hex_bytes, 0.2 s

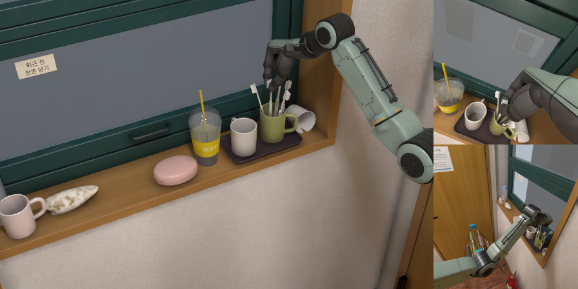R 115 809 1256, -30 95 -1, -37 -11 92, 0, tips 20 42 148, 22 65 150, 8 54 76, -14 52 67. Camera 1022, -2 63 78, 100 3 0

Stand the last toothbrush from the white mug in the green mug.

7D17F289B800800800FFF800800800800800800800800800800800800
